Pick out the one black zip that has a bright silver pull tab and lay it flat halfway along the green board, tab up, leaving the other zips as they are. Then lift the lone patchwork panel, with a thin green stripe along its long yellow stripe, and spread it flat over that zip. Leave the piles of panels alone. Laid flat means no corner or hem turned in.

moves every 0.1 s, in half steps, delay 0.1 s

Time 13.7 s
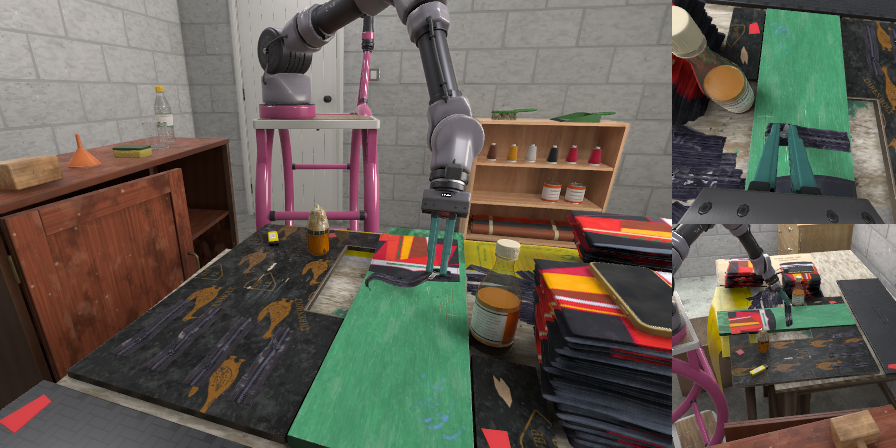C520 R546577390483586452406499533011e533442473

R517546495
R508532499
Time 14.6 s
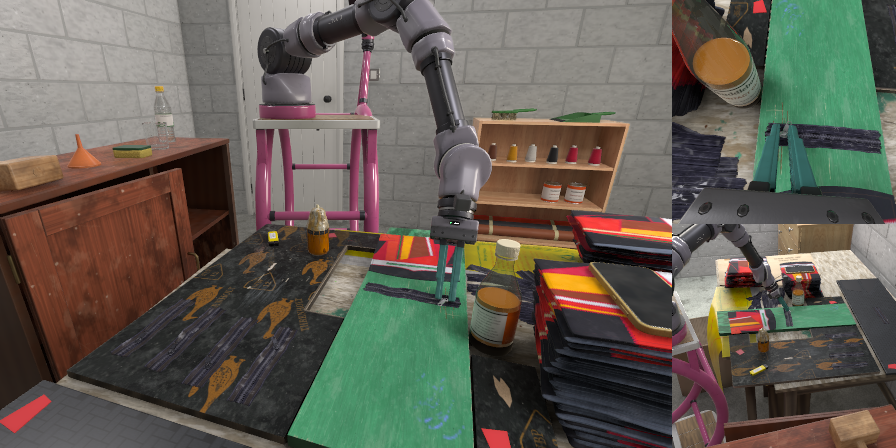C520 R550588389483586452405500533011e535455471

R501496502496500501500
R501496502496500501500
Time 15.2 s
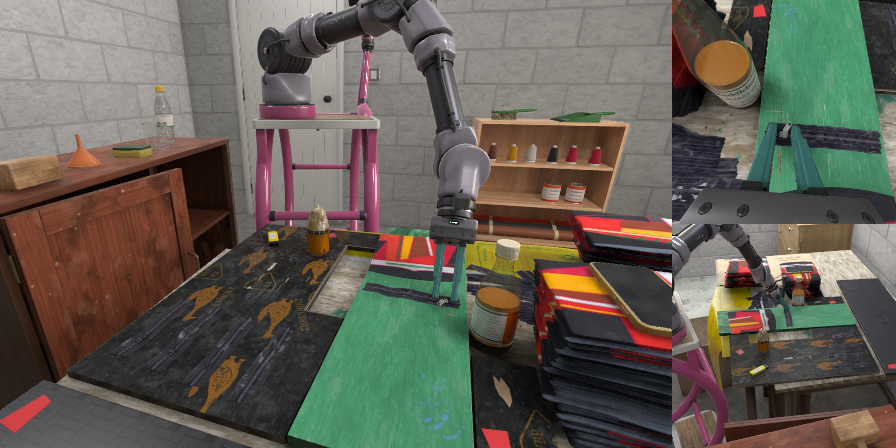C520 R550587389483585450405500533020e537455473

R493452514502498499510
R487458538504496499500
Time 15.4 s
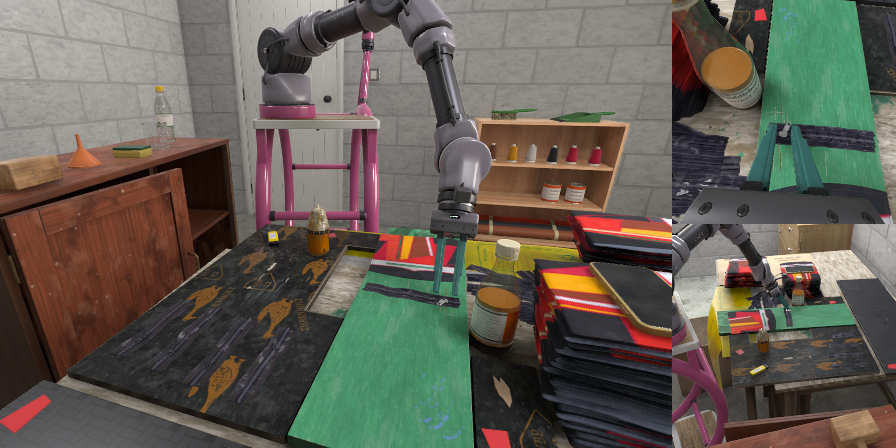C520 R550584389483585451405500533020e536451473

R476472559504494500500
R472484576502494499500
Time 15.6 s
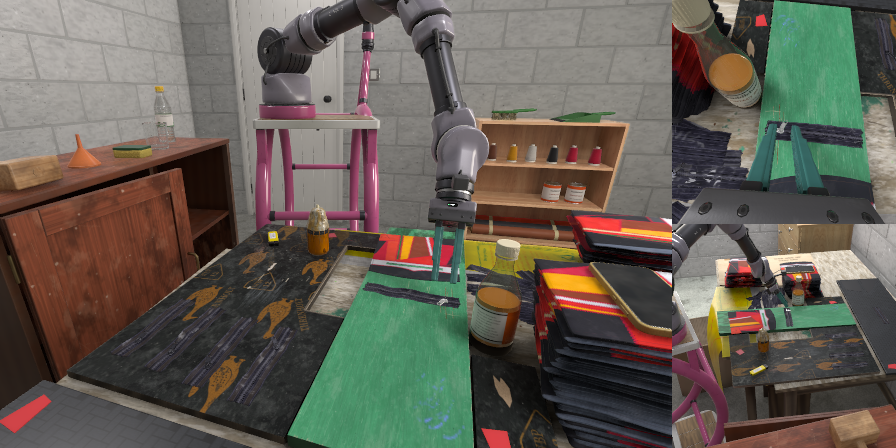C520 R548579394485586452405500531025e537442477

R469490584502492499500
R471492578502492499500
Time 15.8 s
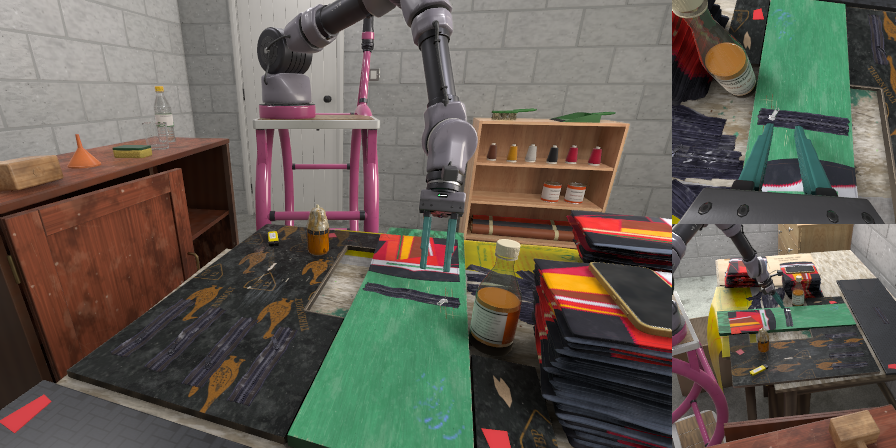C520 R546578400486586452404500529030e540441481

R474496564503494501500
R482502542
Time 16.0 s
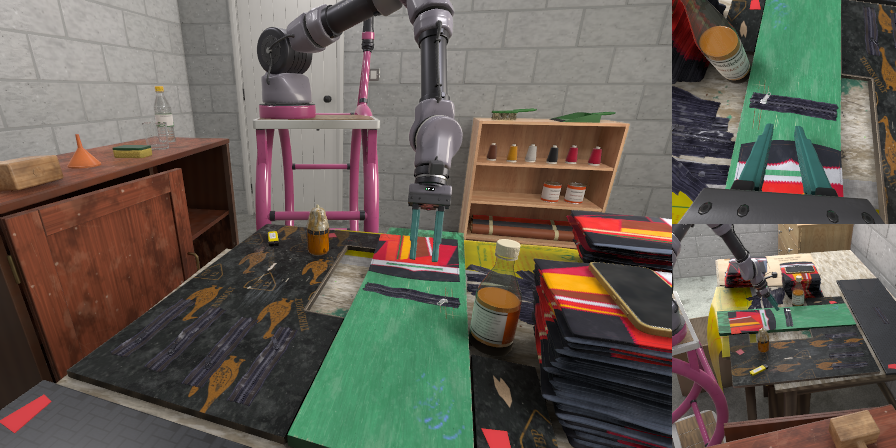C520 R543577409488587452403501526030e546439490

R489504522500498500500
R495504509
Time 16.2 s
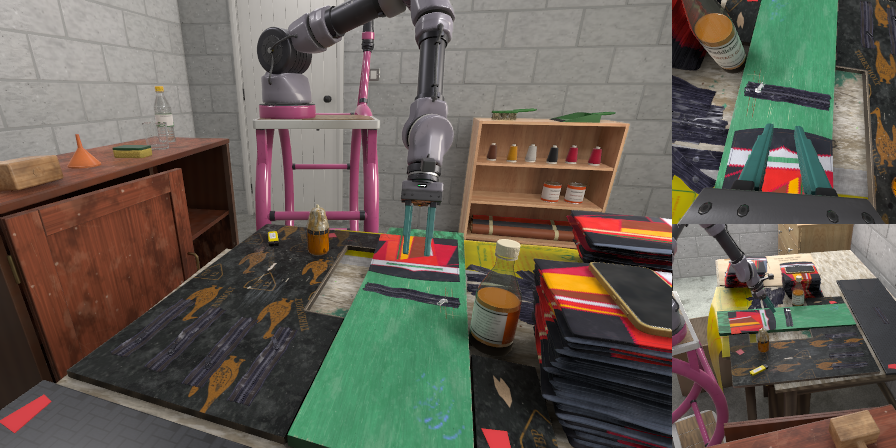C520 R541577413488587452403500524030e550439495

hold
hold
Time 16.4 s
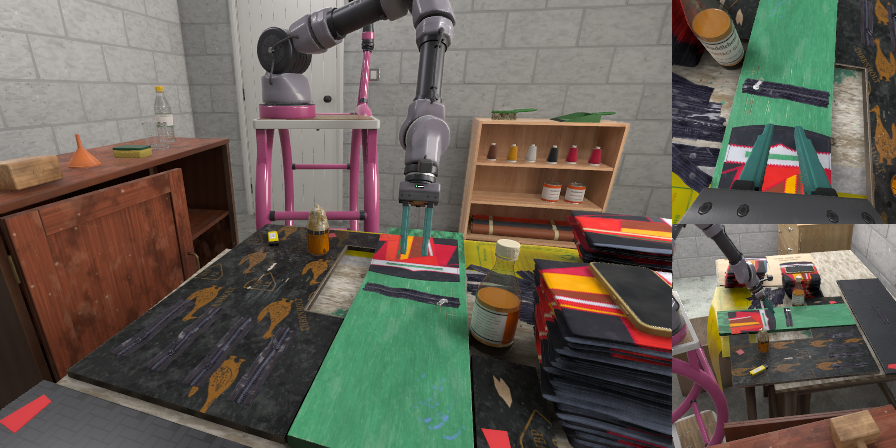C520 R540578414489587452403500524030e552441497

hold
hold
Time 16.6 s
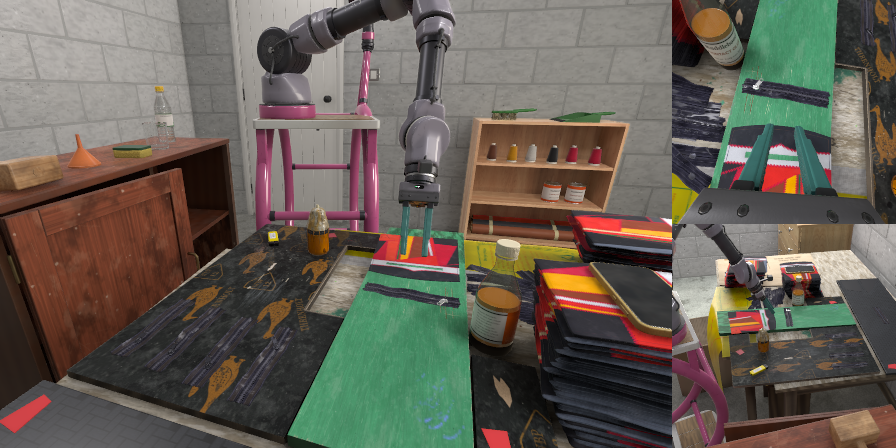C520 R540578414488587452403500524030e552441497

R501506502
R501516502498500501500
R500528500
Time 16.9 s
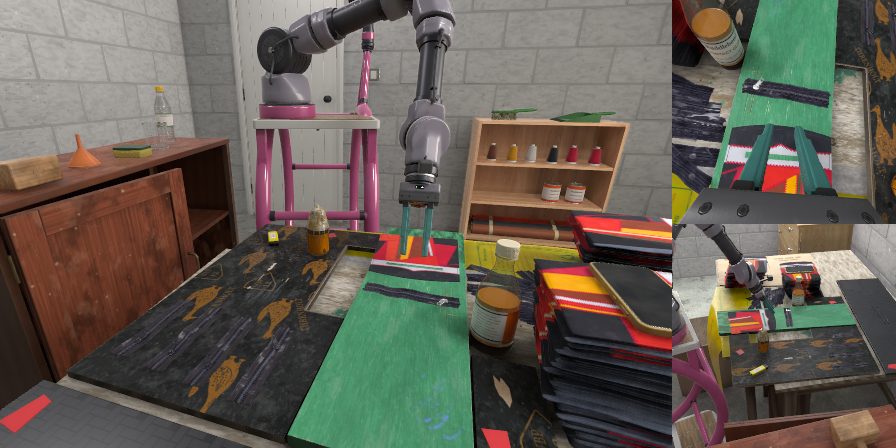C520 R540579414488587452403500524030e552441497

R501536497496500501500
R499534496
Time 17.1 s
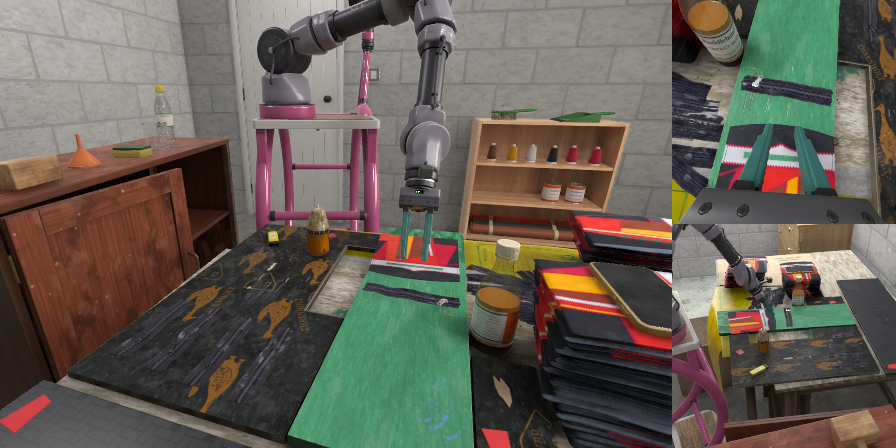C520 R541583414488587451403500524030e555448499

R501526502
R500518500
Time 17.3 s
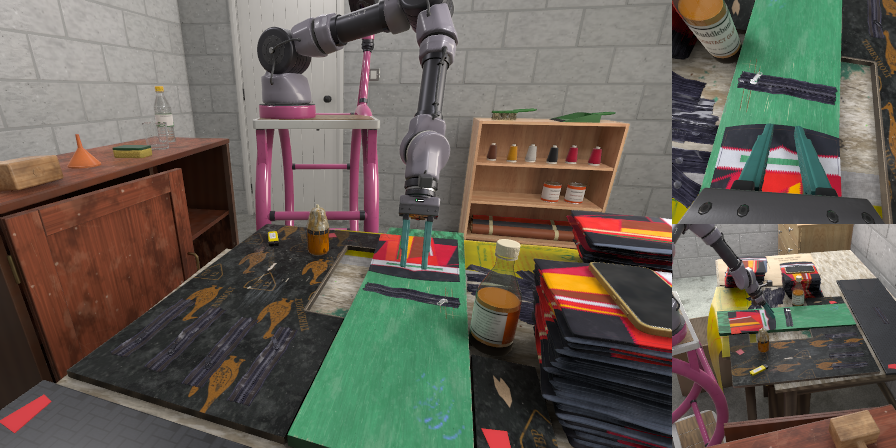C520 R541586414488586451403500524030e556450499

R500514500500500500496
R498506501502500499500
